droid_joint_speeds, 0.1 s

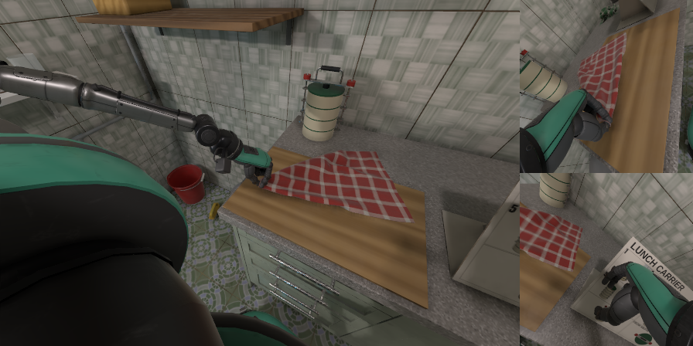R joints 104 71 -87 130 -108 73 -128, 440 -188 1101, 0 0 -100, 98 18 0, 45, tips 15 17 124, 24 76 125, 6 77 125, -10 40 66, -22 39 60. L joints 8 110 -29 130 99 -21 -8, 371 287 953, -1 -3 -100, -80 60 -1, 0, tips 8 -45 121, 17 -51 124, 7 -46 62, -11 -43 55, -22 -42 51. Torso joints 304. Base. Head 38 42. Camera 94 53 1363, 54 46 -71, 61 -79 -4

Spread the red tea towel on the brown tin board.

[0.00, -0.02, 0.00, -0.01, 0.00, 0.00, 0.00, 0.54, 0.000, 0.000, 0.000, 0.000, 0.000, 0.000, 0.000, 0.000, 0.000, 0.000, 0.000, 0.000, 0.000, 0.000, 0.000, -0.05, -0.03, 0.04, -0.01, -0.06, 0.00, 0.04, 1.00, 0.000, 0.000, 0.000, 0.000, 0.000, 0.000, 0.000, 0.000, 0.000, 0.000, 0.000, 0.000, 0.000, 0.000, 0.000, 0.000, 0.000, 0.000, 0.00, 0.00, 0.00]
